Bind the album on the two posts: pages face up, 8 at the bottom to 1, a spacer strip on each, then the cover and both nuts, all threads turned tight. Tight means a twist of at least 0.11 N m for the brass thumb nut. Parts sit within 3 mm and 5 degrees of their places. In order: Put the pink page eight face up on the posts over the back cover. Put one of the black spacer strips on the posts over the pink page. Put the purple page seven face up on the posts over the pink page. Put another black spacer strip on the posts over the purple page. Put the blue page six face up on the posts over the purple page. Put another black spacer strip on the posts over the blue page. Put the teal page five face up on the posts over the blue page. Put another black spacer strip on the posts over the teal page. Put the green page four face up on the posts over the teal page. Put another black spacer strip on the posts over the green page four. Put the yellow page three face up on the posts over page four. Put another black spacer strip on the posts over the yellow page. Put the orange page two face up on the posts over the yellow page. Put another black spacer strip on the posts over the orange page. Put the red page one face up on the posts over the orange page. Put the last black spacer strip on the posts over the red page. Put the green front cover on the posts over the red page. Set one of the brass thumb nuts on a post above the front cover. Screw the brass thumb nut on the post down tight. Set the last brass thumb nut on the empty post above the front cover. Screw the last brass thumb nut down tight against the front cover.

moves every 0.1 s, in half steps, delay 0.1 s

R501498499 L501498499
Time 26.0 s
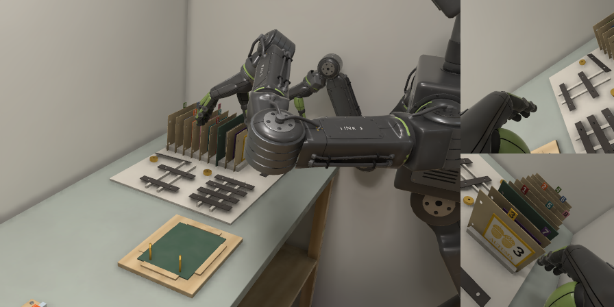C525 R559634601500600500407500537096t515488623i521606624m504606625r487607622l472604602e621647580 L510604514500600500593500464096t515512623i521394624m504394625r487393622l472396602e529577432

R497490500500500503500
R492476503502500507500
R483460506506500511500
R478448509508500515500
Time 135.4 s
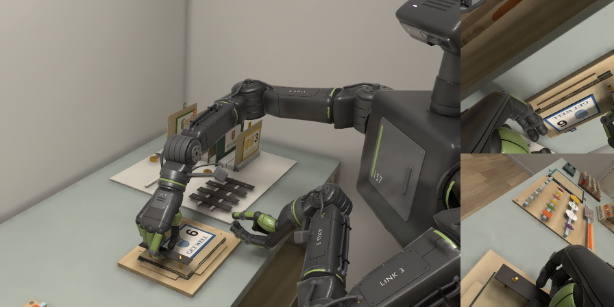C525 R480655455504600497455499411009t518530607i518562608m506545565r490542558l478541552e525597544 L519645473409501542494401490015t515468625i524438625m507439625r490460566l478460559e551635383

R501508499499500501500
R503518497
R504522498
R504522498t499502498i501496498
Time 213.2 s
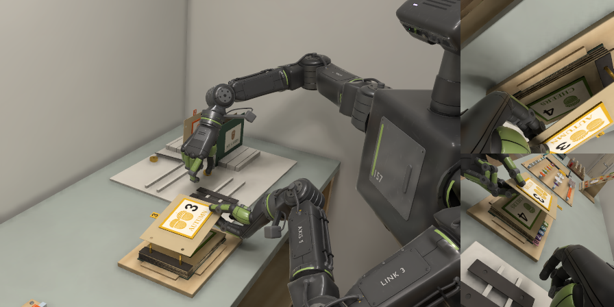C525 R496649529500600500451500413026t515518609i516575609m506544567r490540560l479540554e572586582 L506643479410497544496401484000t515462624i524447625m506447626r490457557l478458552e552636385

Rm500501498
Rr499501499 L503504500500502500500
Rr499501499 L503510500499504499500
L503512500499504499500
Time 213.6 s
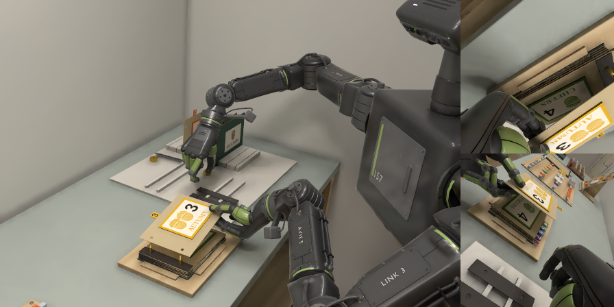C525 R496649530500600500451500413027t515518609i516575609m506545565r490542558l478541552e572586582 L506644480411497545495401484000t515462624i524447625m506447626r490457557l478458552e552636385

L501508499
L501504499499502501500
hold
hold
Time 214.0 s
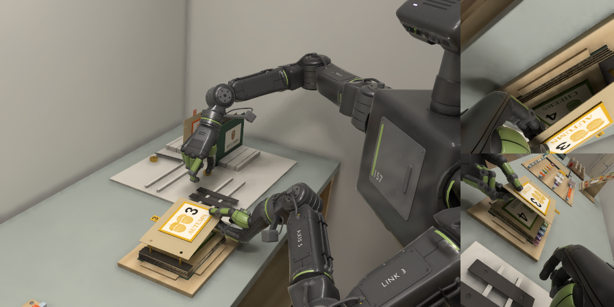C525 R496649529500600500451500413027t515518609i516575609m506545565r490542557l478541552e572586582 L506646480412497547495401485000t515462624i524447625m506447626r490457557l478458552e552636384

L501502499
L500506500
L501506499
L501504499501502499500
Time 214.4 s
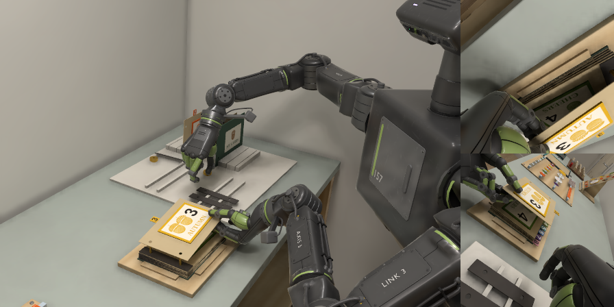C525 R496649529500600500451500413027t515518609i516575609m506545565r490542557l478541552e572586582 L506647480412497547495401485000t515462624i524447625m506447626r490457557l478458552e552636384

L503502497506502497500
L501500496507500496500
L503498497
hold
